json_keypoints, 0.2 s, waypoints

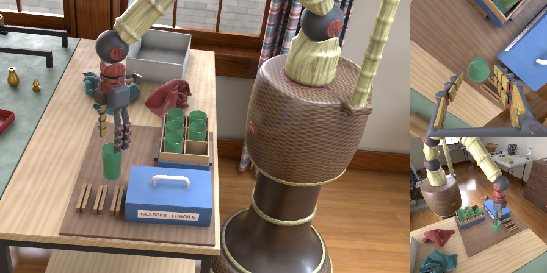R 692 78 904, 0 0 -100, -41 91 0, 71. Camera 928 1211 1729, -34 -75 -57, -93 35 11
{"arm": {"points": [691.8, 77.7, 1024.2, 710.8, 36.5, 904.2, 673.5, 119.3, 904.2]}}

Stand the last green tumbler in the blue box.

{"arm": {"points": [692.2, 77.3, 1018.5, 711.4, 36.1, 898.5, 674.0, 118.9, 898.5]}}
